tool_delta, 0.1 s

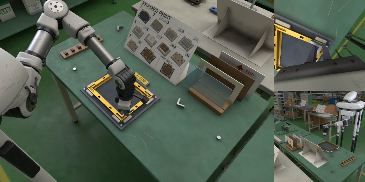R -38 853 535, 0 100 0, -15 0 -99, 19. Base. Camera 931, 1 80 61, 100 -1 0

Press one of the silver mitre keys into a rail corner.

R478507516499499485481 B500500500
